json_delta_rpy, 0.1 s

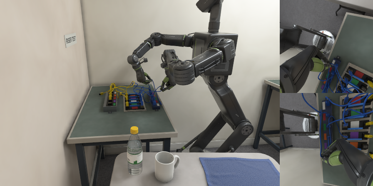R 395 -200 128, -67 -57 -48, 12 56 -82, 0, tips 15 36 125, 24 48 125, 6 50 127, -10 42 56, -22 42 51. L 335 84 154, 49 -35 -80, 73 -33 59, 0, tips 15 -38 126, 17 -52 126, 6 -45 63, -10 -43 56, -22 -42 51. Base. Camera 521 1203 553, -3 -94 -35, -100 4 -1

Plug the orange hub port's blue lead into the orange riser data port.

{"left": {"thumb": {"thumb_x": -0.3, "thumb_y": 10.5, "thumb_z": 2.0}, "index": {"index_x": -1.3, "index_y": -11.6, "index_z": 2.5}, "middle": {"middle_x": 0.0, "middle_y": 1.0, "middle_z": 3.6}, "ring": {"ring_x": 0.4, "ring_y": 1.0, "ring_z": 2.1}, "little": {"little_x": -0.1, "little_y": 0.7, "little_z": 3.1}}}
